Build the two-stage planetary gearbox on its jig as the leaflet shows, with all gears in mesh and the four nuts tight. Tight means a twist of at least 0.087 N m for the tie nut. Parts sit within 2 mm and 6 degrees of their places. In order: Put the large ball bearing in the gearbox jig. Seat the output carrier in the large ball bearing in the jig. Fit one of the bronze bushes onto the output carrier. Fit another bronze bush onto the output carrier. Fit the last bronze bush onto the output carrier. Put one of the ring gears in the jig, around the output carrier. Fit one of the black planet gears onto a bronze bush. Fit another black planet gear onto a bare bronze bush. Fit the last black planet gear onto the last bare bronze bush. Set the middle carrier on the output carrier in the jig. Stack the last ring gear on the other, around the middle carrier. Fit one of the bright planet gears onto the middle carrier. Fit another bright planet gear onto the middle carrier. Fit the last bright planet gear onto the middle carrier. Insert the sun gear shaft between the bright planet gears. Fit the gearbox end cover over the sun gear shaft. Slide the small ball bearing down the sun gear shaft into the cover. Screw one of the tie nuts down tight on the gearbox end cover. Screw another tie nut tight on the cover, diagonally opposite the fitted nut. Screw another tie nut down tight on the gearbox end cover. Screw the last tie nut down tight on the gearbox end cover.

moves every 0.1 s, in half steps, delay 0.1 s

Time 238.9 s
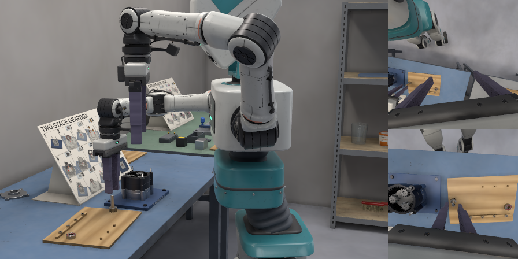C511 R434630646500600500461500408029e464569714 L468564549500600500504500400128e531506508

R500510500
R500520500
R500530500
R500536500
R500530500
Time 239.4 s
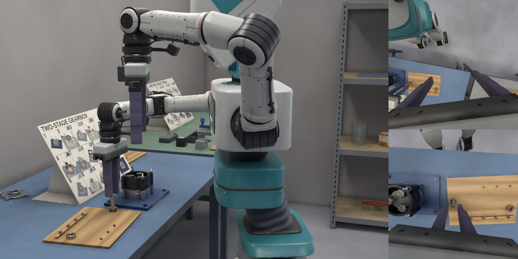C511 R434635646500600500461500408029e465572714 L468564549500600500504500400128e531506508

R500518500
hold
R500502500
R500500500500500500471
hold
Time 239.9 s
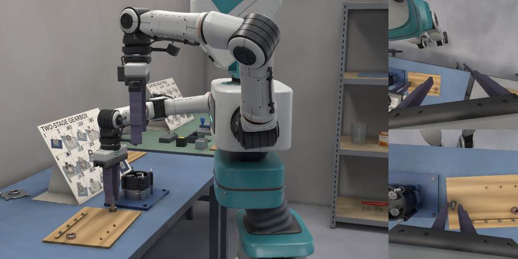C511 R434638646500600500461500408029e465573714 L468564549500600500504500400128e531506508

hold
hold
hold
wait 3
R500490500
R500476500
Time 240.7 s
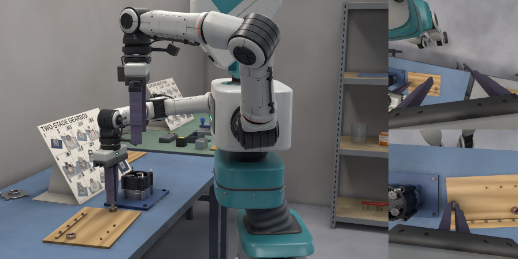C511 R434638646500600500461500408011e465573714 L468564549500600500504500400128e531506508

R500454500
R502436504500498500500
R508422520500496500500
R519416541500494500500
R531434566500488500500
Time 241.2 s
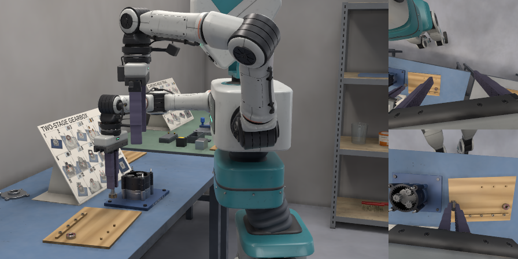C511 R434624648500600500462500407011e465567716 L468564549500600500504500400128e531506508

R538460587501484498500
R542476597501482498500
R542482597501482498500
R540492593501484498500
R534500580501486498500
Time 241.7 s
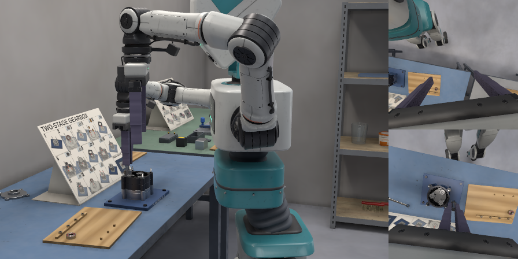C511 R446612673499600499477499403011e482562740 L468564549500600500504500400128e531506508

R521514548501490498500
R508524517
R501520503
hold
hold
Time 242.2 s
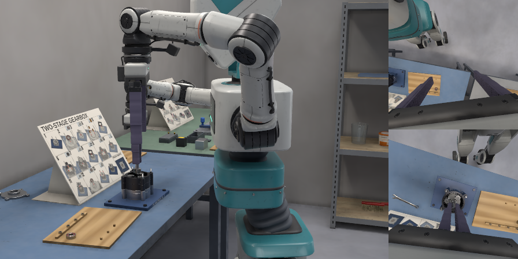C511 R449616681500600500483500401011e488564744 L468564549500600500504500400128e531506508

hold
R500504500
R500506500
R500508500
R500508500
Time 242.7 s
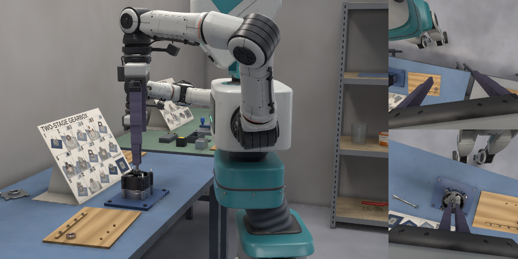C511 R449617681500600500483500401011e488564745 L468564549500600500504500400128e531506508

R500508500
R500506500
R500504500
hold
hold
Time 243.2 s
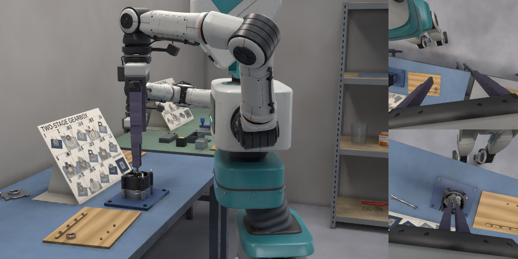C511 R449619681500600500483500401011e488565745 L468564549500600500504500400128e531506508

hold
R500504500500502500500
R500510500
R500514500
R500512500500502500510
R500506500500502500509
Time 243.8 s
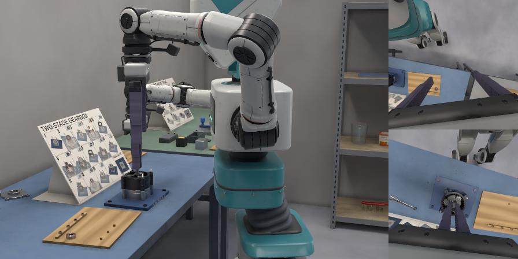C511 R450621681500600500482500402011e488566745 L468564549500600500504500400128e531506508

R500502500
hold
hold
hold
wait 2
R500494500e500490500 L500496500
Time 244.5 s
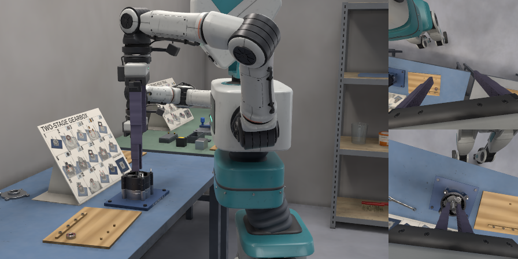C511 R450622681500600500481500402020e488566745 L468564549500600500504500400128e531506508

R500482500e500478500 L500484500e500486500
R500472500e498470499 L500472500e501474503
R500472500e498470499 L500470500e499470502
R500480500e498478499 L500480500e500478500
hold
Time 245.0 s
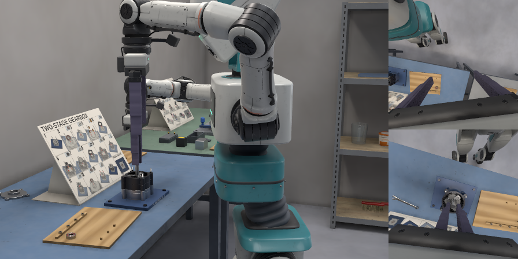C511 R449616681500600500481500402020e488559745 L468558549500600500504500400128e531500509

hold
hold
hold
R500490500
R501482506500502500500
R507480526500510500500
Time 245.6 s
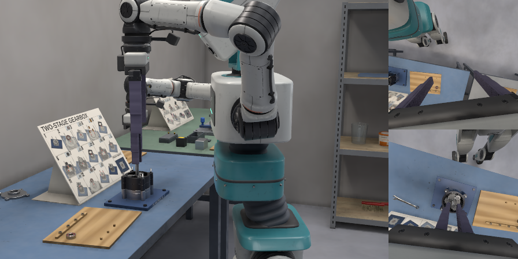C511 R450615681500600500481500402020e488559745 L468558549500600500504500400128e531500509

R514486548500518500500
R519492570500526500500
R521496581500530500500
R523496585501532498500
R523496585501532498500
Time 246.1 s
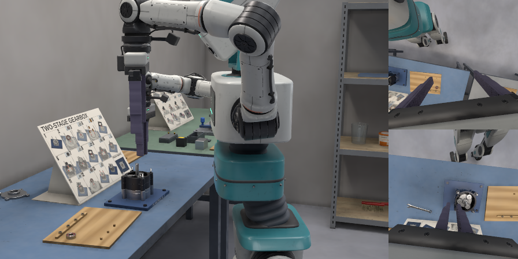C511 R453611696499600500463499407020e501557753 L468558549500600500504500400128e531500509

R519498577500530500500
R517498566500524500500
R511498545503516499500
R507500526503510499500
R504500512
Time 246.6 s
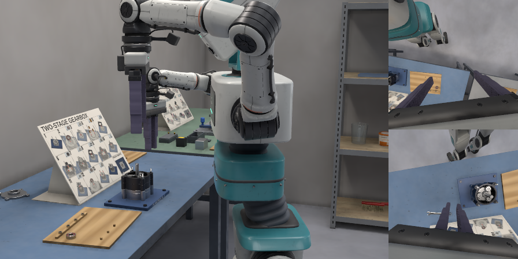C511 R459611715500600500441500419020e519556759 L468558549500600500504500400128e531500509

R501500506500502500500
hold
hold
B500500501
B500500511
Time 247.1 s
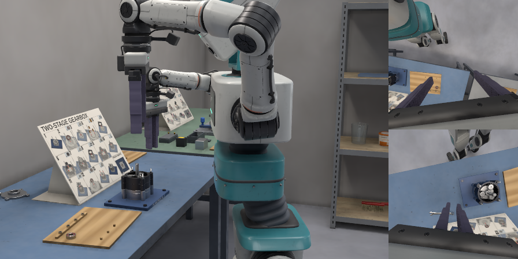C511 R459611716500600500439500420020e520556759 L468558549500600500504500400128e531500509

B500500528
R499498497 L501500498 B500500544
R498498496 B500500550
L501500498 B500500546
B500500533
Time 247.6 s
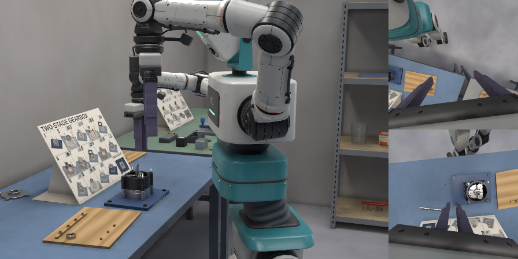C511 R449610705500600500449500414020e504556754 L478558540500600500515500401128e545500507

B500500515
R502502504 L499500502 B502500508
B504500515
R499500497 B507500529
B510500541
